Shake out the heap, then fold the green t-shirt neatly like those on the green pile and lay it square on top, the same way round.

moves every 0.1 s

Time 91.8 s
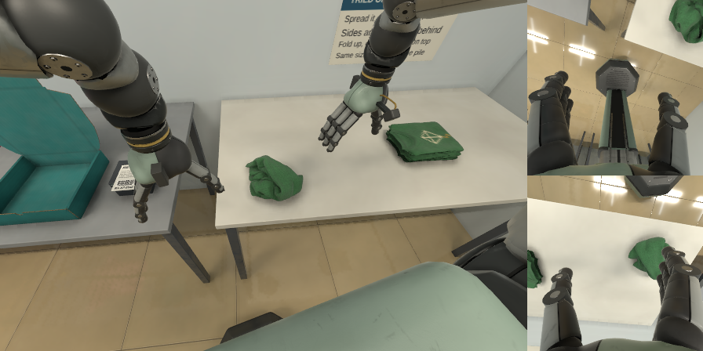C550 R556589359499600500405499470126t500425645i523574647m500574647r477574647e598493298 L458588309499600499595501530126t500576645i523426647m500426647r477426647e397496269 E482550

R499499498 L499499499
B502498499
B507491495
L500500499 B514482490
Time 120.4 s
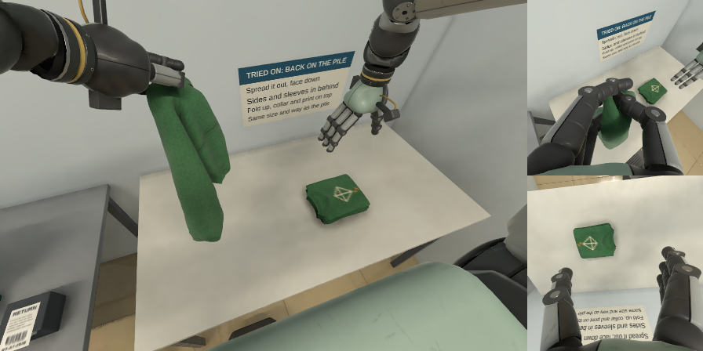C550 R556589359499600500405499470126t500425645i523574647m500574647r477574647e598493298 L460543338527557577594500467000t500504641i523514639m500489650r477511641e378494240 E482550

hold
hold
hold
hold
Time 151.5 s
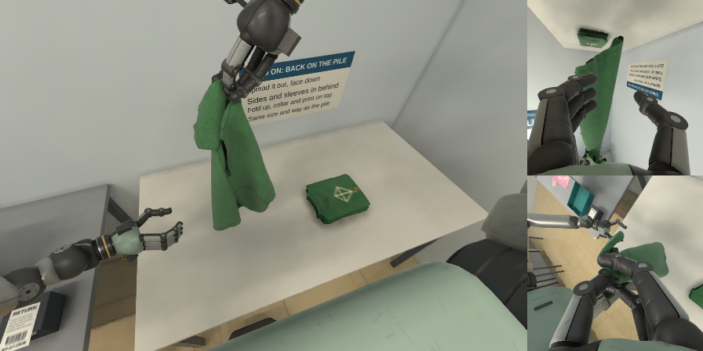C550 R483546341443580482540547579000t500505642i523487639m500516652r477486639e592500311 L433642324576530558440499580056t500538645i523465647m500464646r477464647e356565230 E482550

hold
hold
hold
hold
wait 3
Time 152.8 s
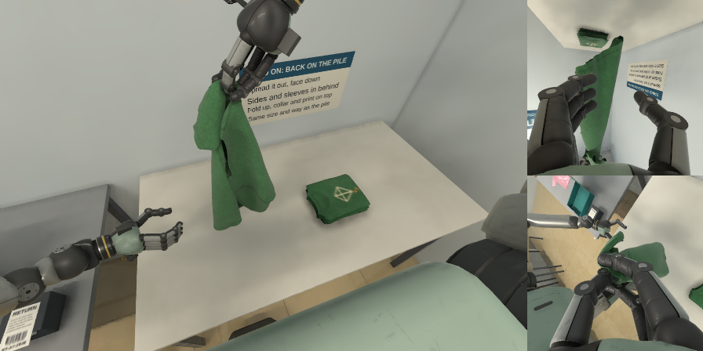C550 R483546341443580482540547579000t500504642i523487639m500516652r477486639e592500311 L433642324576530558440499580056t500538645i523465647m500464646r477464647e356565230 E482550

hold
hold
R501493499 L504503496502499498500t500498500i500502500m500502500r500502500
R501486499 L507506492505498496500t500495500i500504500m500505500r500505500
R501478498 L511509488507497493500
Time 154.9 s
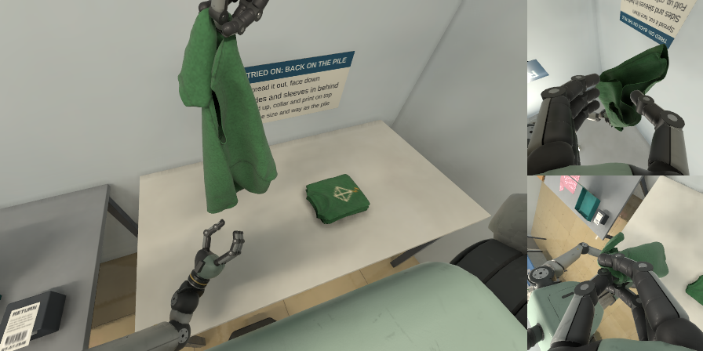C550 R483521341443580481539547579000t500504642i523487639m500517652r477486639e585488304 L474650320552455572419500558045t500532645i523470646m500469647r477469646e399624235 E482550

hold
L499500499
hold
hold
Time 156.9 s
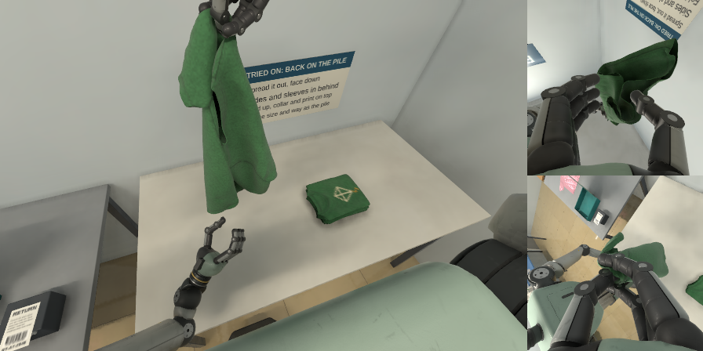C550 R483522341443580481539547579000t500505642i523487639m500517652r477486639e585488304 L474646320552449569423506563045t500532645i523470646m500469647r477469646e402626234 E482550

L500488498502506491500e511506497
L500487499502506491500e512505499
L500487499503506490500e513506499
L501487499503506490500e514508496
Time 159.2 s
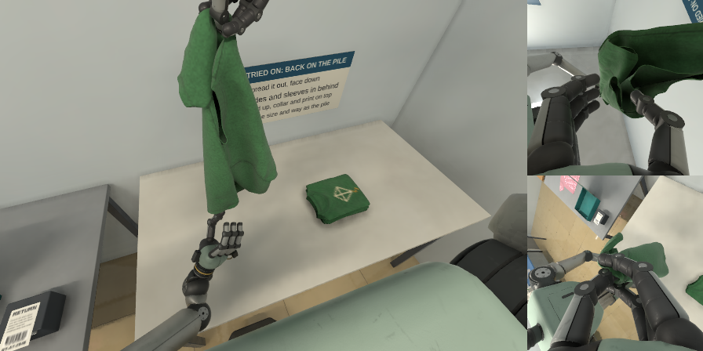C550 R483521341443580481539547579000t500505642i523487639m500517652r477486639e585488304 L474633320543428554442524578045t500532645i523470646m500469647r477469646e413632229 E482550

L500486496
L501485497500501500500
L501485499
L502485500
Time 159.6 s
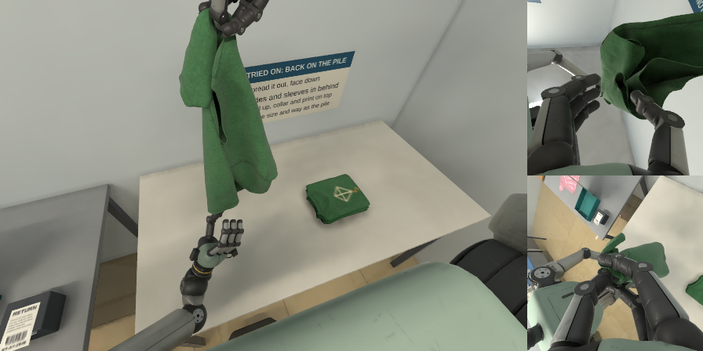C550 R483521341443580481539547579000t500504642i523487639m500517652r477486639e585488304 L475627319543428554443525578045t500532645i523470646m500469647r477469646e407629230 E482550

L503486500
L505487499
L506487498
L508488498
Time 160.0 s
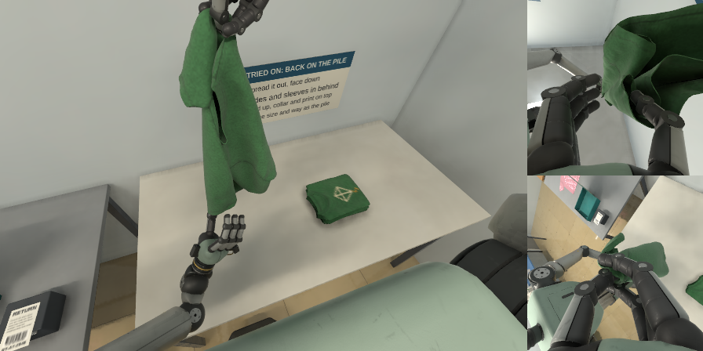C550 R483522341443580481539547579000t500505642i523487639m500517652r477486639e585488304 L476621319543428554443525578045t500532645i523470646m500469647r477469646e403627232 E482550

L509489497
L509491497
L507493498
hold
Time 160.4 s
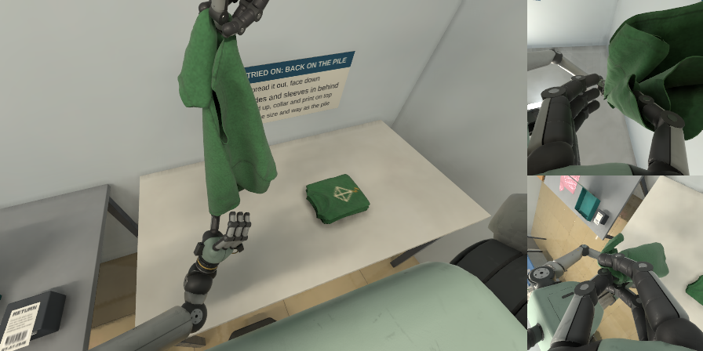C550 R483521341443580481539547579000t500504642i523487639m500517652r477486639e585488304 L480617318543428554443524578045t500532645i523470646m500469647r477469646e402626233 E482550

L501499498
hold
hold
hold
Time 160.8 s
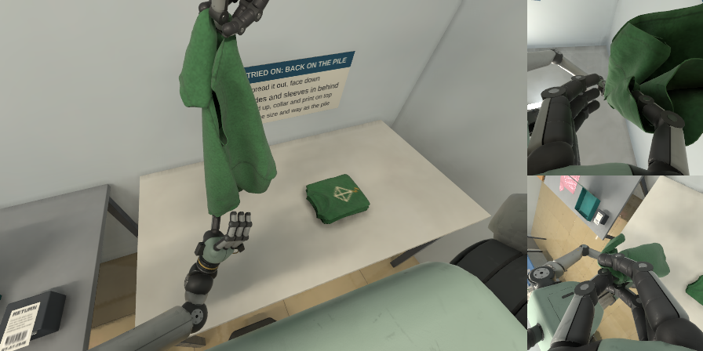C550 R483521341443580481539547579000t500505642i523487639m500517652r477486639e585488304 L480617318543428554443524578045t500532645i523470646m500469647r477469646e402626233 E482550

hold
hold
hold
hold
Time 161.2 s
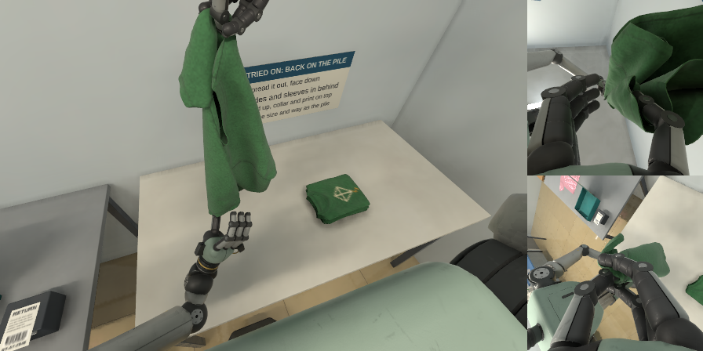C550 R483521341443580481539547579000t500505642i523487639m500517652r477486639e585488304 L480617318543428554443524578045t500532645i523470646m500469647r477469646e402626233 E482550

hold
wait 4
Lt500497500i500502500m500503500r500503500
Lt500495500i500504500m500505500r500505500
Lm500505500
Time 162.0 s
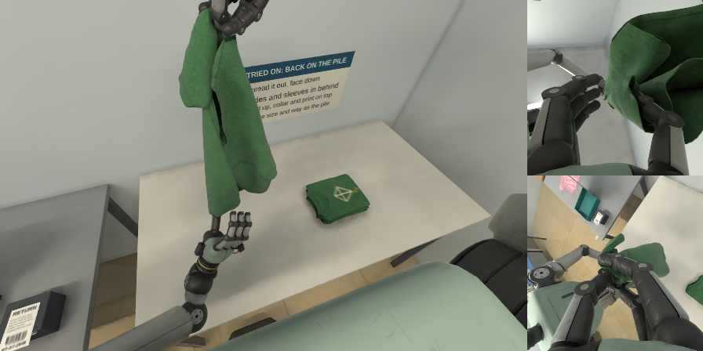C550 R483521341443580481539547579000t500505642i523487639m500517652r477486639e585488304 L480617318543428554443524578042t500531645i523471646m500471647r477471646e402626233 E482550

Lt500495500i500504500m500505500r500505500
Lt500495500i500504500m500505500r500505500
Lt500495500i500504500m500505500r500505500
Lt500495500i500504500m500505500r500505500
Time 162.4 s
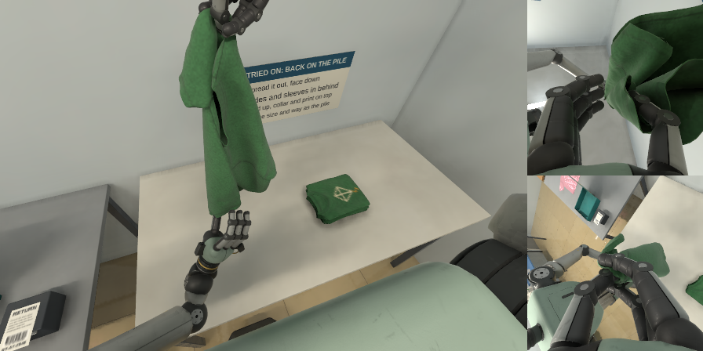C550 R483521341443580481539547579000t500505642i523487639m500517652r477486639e585488304 L480617318543428554443524578030t500525645i523476646m500477647r477477646e402626233 E482550

Lt500495500i500504500m500505500r500505500
Lt500495500i500504500m500505500r500505500
Lt500495500i500504500m500505500r500505500
Lt500495500i500504500m500505500r500505500
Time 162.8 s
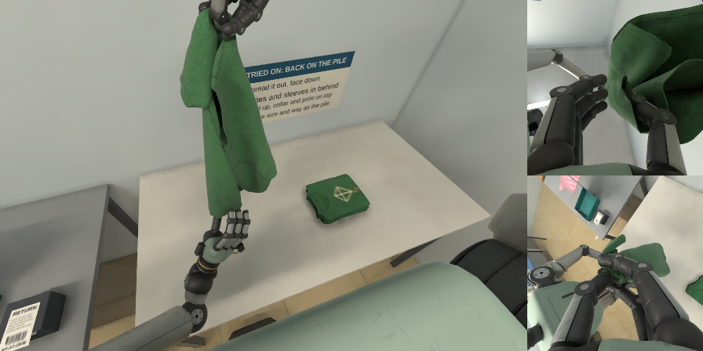C550 R483521341443580481539547579000t500504642i523487639m500517652r477486639e585488304 L480617318543428554443524578021t500521645i523479646m500482647r477482646e402626233 E482550

Lt500495500i500504500m500505500r500505500
Lt500495500i500504500m500505500r500505500
Lt500495500i500504500m500505500r500505500
Lt500495500i500504500m500505500r500505500
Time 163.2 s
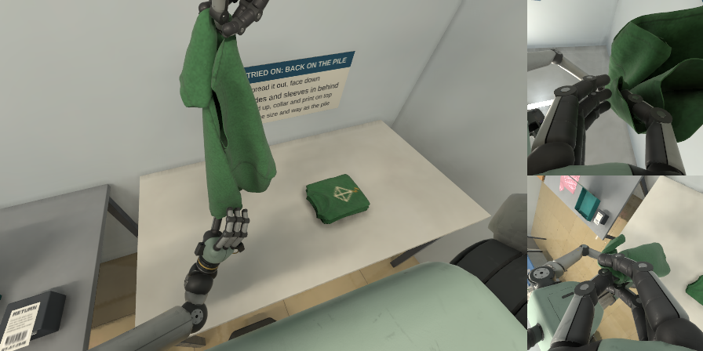C550 R483521341443580481539547579000t500505642i523487639m500517652r477486639e585488304 L480617318543428554443524578010t500516645i523484646m500487647r477487646e402626233 E482550

Lt500495500i500504500m500505500r500505500
Lt500495500i500504500m500505500r500505500
Lt500495500i500504500m500505500r500505500
Lt500495500i500504500m500506500r500505500
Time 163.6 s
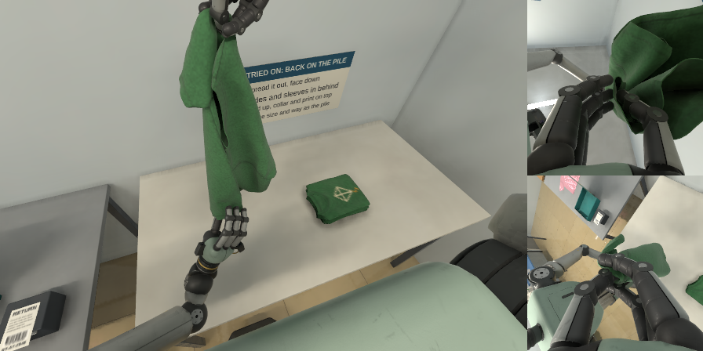C550 R483521341443580481539547579000t500505642i523487639m500517652r477486639e585488304 L480617318543428554443524578001t500511645i523488646m500492647r477493647e402626233 E482550

Lt500494500i500504500m500507499r500505500
Lt500493499i500504500m500508499r500505500
Lt500498499i500504500m500504498r500504500
Li500504501
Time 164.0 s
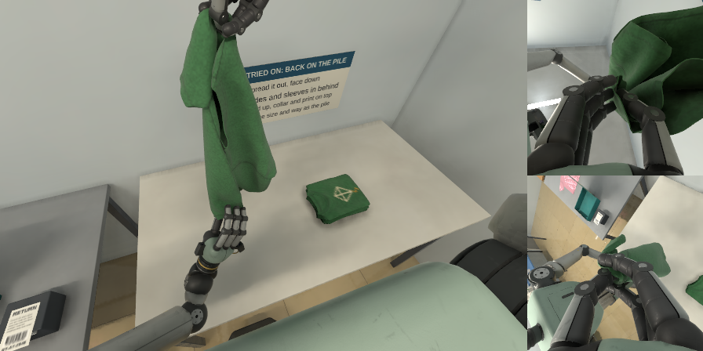C550 R483521341443580481539547579000t500504642i523487639m500517652r477486639e585488304 L480617318543428554443524578000t500510647i523492646m500492649r477498647e402626233 E482550

Li500504500
Li500505500
Lt500494498i500502499m500506498r500502499
Lt500483492i500506497m500512495r500508496
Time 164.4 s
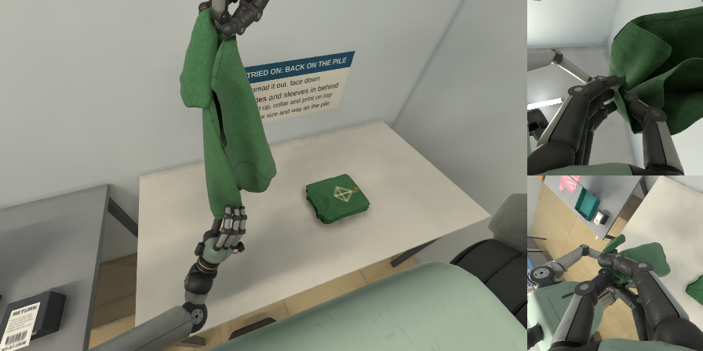C550 R483521341443580481539547579000t500505642i523487639m500517652r477486639e585488304 L480617318543428554443524578001t500510646i523497647m500492648r477499647e402626233 E482550

Lt500474485i500510494m500517492r500513493
Lt500470481i500512493m500520490r500514492
Lm500521490
Lt500475484i500505498r500505498
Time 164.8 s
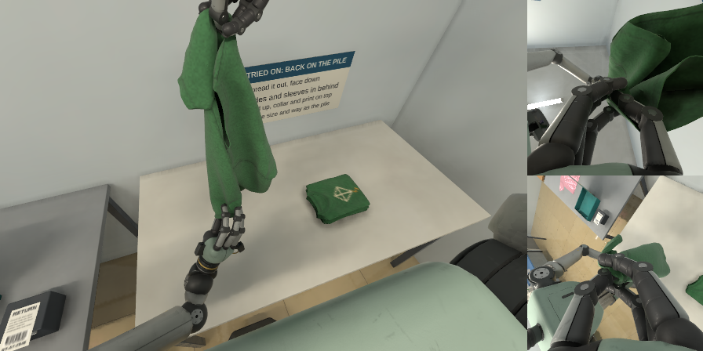C550 R483521341443580481539547579000t500504642i523487639m500517652r477486639e585488304 L480617318543428554443524578000t500499641i523508640m500487650r477513640e402626233 E482550

Lt500482488i500501500m500525488r500501500
hold
Lm500526488
hold
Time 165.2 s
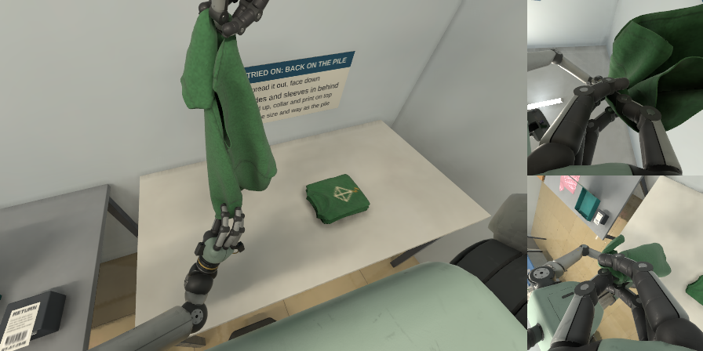C550 R483521341443580481539547579000t500505642i523487639m500517652r477486639e585488304 L480617318543428554443524578000t500498640i523509640m500487650r477514640e402626233 E482550

Li500501500
Lm500527488
hold
hold
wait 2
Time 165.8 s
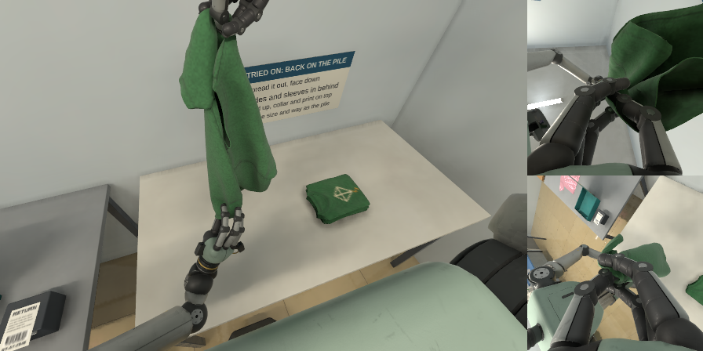C550 R483521341443580481539547579000t500505642i523487639m500517652r477486639e585488304 L480617318543428554443524578000t500498641i523510640m500487650r477514640e402626233 E482550

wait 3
Lt500482488
hold
hold
R500500499499501501500 L499499496498502498500
R501502500497502501500 L498500493495505496500i500501500m500528488
R502505500495503501500 L496501489492508494500
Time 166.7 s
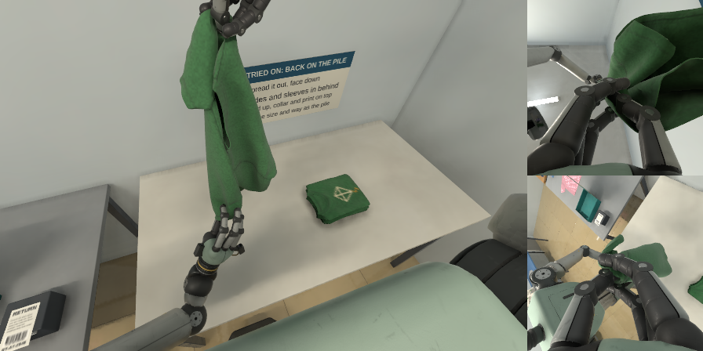C550 R484522342442579481540549578000t500505642i523487639m500517652r477486639e586490305 L480617317543429555446529579000t500497641i523510640m500486650r477514640e401626232 E482550

R502506501494504502500 L494501487490510493500
R503507501494505503500 L493501487489511492500t500482487m500529487e486494490
R503507501493505503500 L493501487489511492500
R504508502493504503500 L492500488490511492500
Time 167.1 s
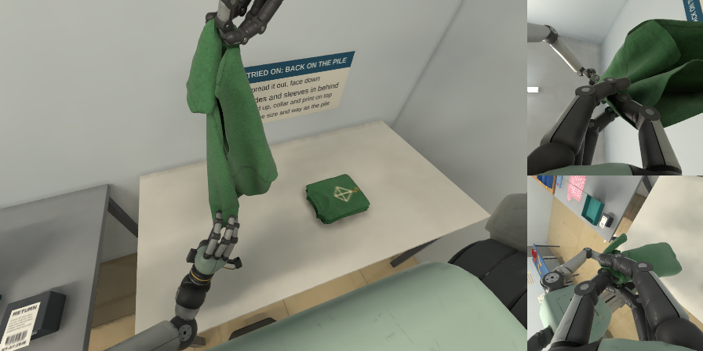C550 R485525343438575478543556571000t500504642i523487639m500517652r477486639e590495308 L478618313544432559461545580000t500497641i523511640m500486650r477514640e395624227 E482550

R504508502494504502500 L491500489490511492500
R504508501494505502500 L490500490489511491500
R503509501493505502500 L489500490489511491500
R504509501493505503500 L489500490489511492500i500501500
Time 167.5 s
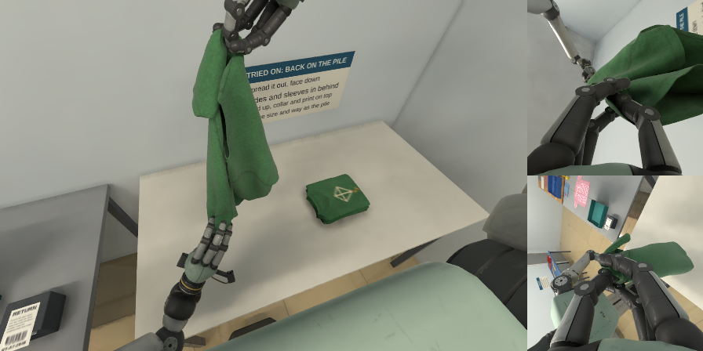C550 R486529344434571475545564562000t500505642i523487639m500517652r477486639e594501311 L474619309546437562481562576000t500496641i523511640m500486650r477514640e389620221 E482550

R504509501494504503500 L489499491490511492500
R505509501494504502500 L488499492490511492500t500482488m500531487
R505510501493505502500 L488499493489511492500
R505510501493505503500 L486499493489511492500i500501499
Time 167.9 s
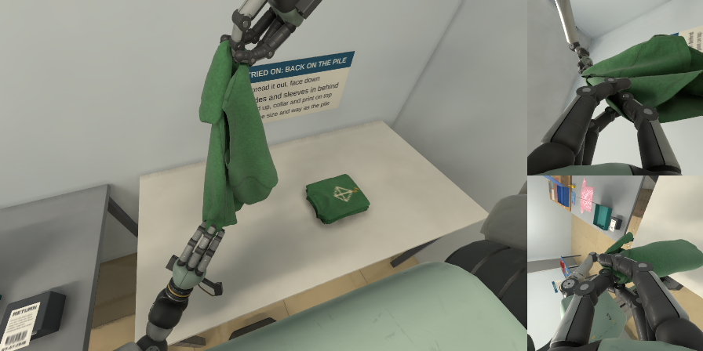C550 R488534345429565472547572550000t500506642i523487639m500517652r477486639e599508312 L468619306550442565504576565000t500497642i523512640m500485651r477514640e383615216 E482550

R505510500494504503500 L486499493489511492500
R505510500495504502500 L486498493489510492500
R505510500496503501500 L485497494488509492500t500481486
R506511500497502501500 L482496495488510493500e482480494
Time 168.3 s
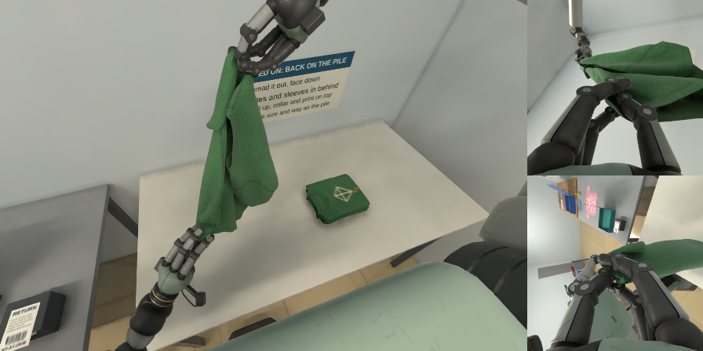C550 R490538346426561472547578542000t500505642i523487639m500517652r477486639e603515313 L461618303553448567522585548000t500496642i523513639m500485652r477514640e376609212 E482550

R507511500497502501500 L480495496488510493500
R508512501497502501500 L478494497487509493500
R508513502497502501500 L477492497487509493500
R508513501497502501500 L477491498488510493500
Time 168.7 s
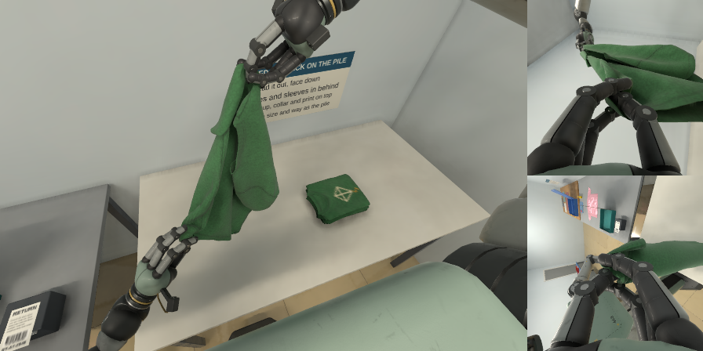C550 R493544347424558471547580537000t500505642i523487639m500517652r477486639e606519312 L452616302558455568537589527000t500496642i523513639m500484652r477514640e368599208 E482550

R508513501496503501500 L476490499488510493500
R508513501497503501500 L476489500487510493500
R508513501497502501500 L477489500487509493500
R508514501497502501500 L478488501488509493500
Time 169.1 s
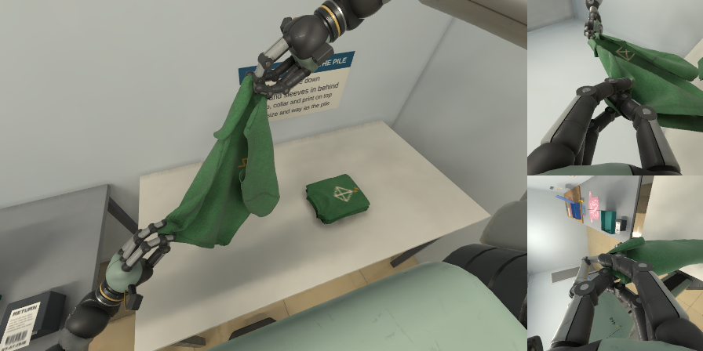C550 R496549348422556471547582532000t500505641i523487639m500517652r477486639e610524311 L443613303563461567547588506000t500495642i523513639m500484652r477514640e362587205 E482550

R508513501497502502500t500517487 L479488502488510493500
R508513501497502502500 L480487503487510493500
R508512501497502501500 L481488503487509493500
R508513501497502501500 L484487503487509493500
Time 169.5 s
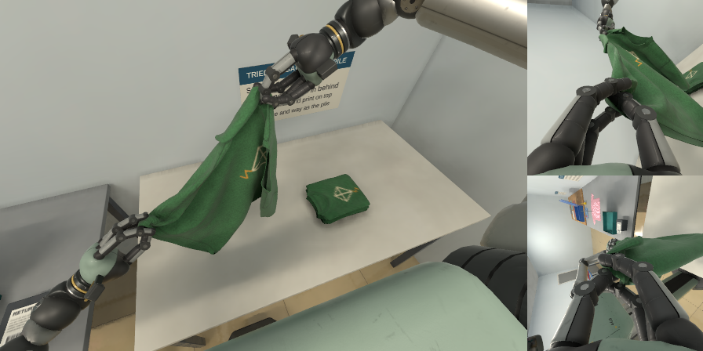C550 R500556349420552471546585525000t500505642i523487639m500517652r477486639e613529310 L433607305570468564556580479000t500496642i523513639m500484652r477514640e359578202 E482550

R507512500497502501500 L486487504487509493500
R507512500498502501500 L488486504486507495500
R507512500498501500500 L488485505484505497500
R506511499498501500500 L489484505483504497500
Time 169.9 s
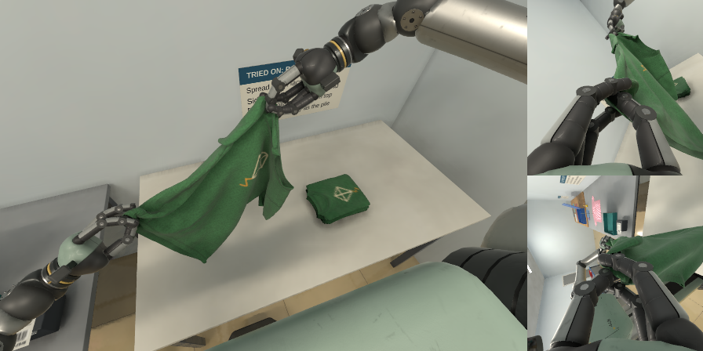C550 R502561350418550472546586522000t500505641i523487639m500517652r477486639e615532309 L428603307574474562558570460000t500495642i523513639m500484652r477514640e357569200 E482550

R506512499 L489482505483504497500
R507512499499501501500 L490481506484505498500
R507511499499501501500 L490480506484505498500
R506511499499501500500 L490479507483505498500
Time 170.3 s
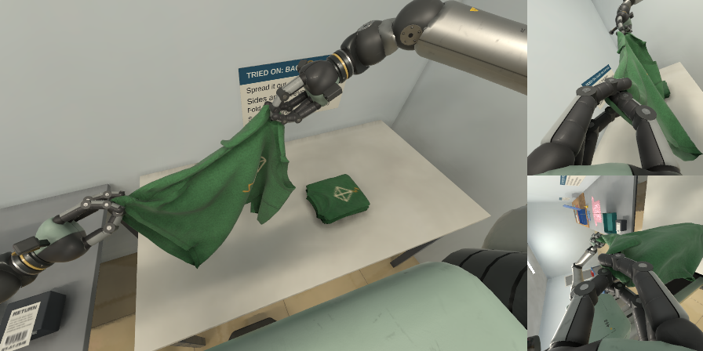C550 R505567350418549472545587519000t500505641i523487639m500517652r477486639e617535308 L423595310578489561557553437000t500496642i523513639m500484652r477514640e355559198 E482550

R506511499499501500500 L490478508483505497500
R506511498499501501500 L491478508484504497500
R506511498499501501500 L492477509484504498500
R506511498499501500500 L493475510483505498500
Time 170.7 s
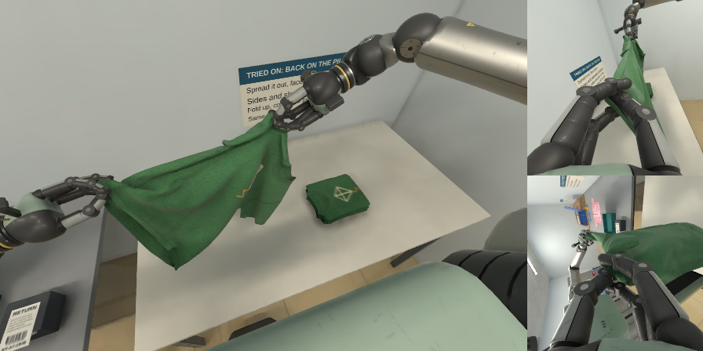C550 R508572350417548472545588517000t500505641i523487639m500517652r477486639e619537306 L419586314582501557553534422000t500496642i523513639m500484652r477514640e355554197 E482550

R506511498499501500500 L494475510483505497500
R505509498 L495480508487504498500
R503506498499500501500 L497485506491503499500
R502502498 L499492502495501499500
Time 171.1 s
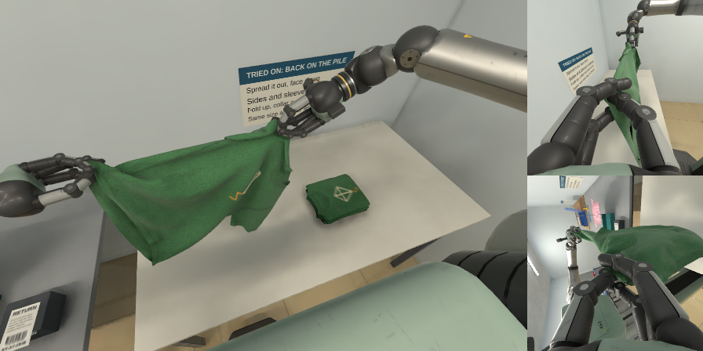C550 R509576350416547472545588515000t500506641i523487639m500517652r477486639e620539305 L417577318586510550549515414000t500495642i523513639m500484652r477513640e354555200 E482550

hold
hold
hold
hold
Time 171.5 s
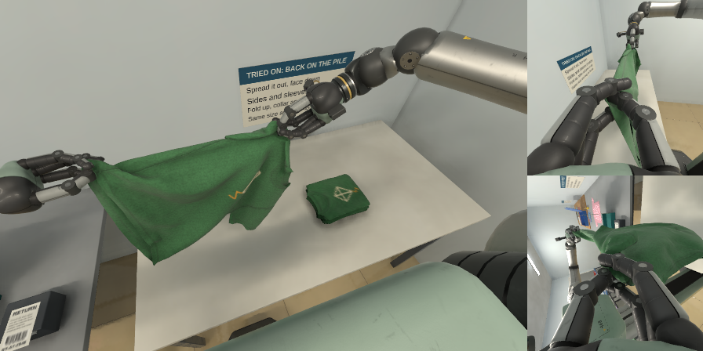C550 R510576350416547472544588515000t500505641i523487639m500517652r477486639e620539305 L417577319586510550549514414000t500496642i523513639m500484652r477513640e355555200 E482550

hold
hold
hold
hold
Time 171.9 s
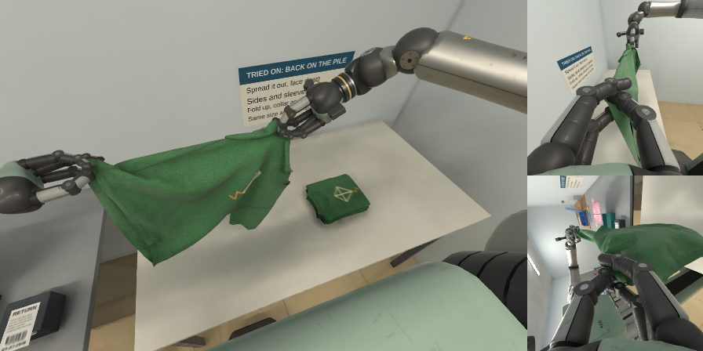C550 R509577350416547472544588515000t500505641i523487639m500517652r477486639e620539305 L417577319586510550549514414000t500495642i523513639m500484652r477513640e355555200 E482550

hold
hold
hold
hold
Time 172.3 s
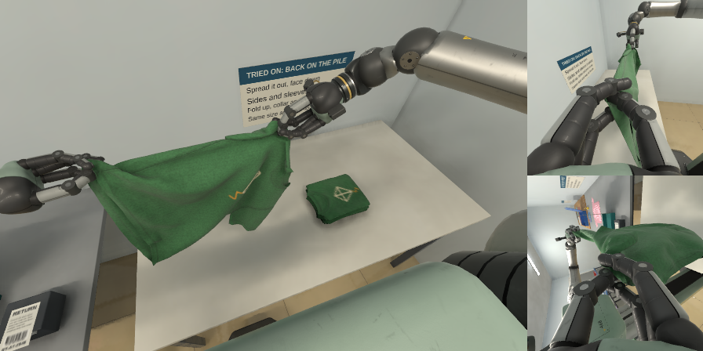C550 R509576350416547472544588515000t500505641i523487639m500517652r477486639e620539305 L417577319586510550549514414000t500496642i523513639m500484652r477513640e355555200 E482550

hold
hold
hold
hold
hold
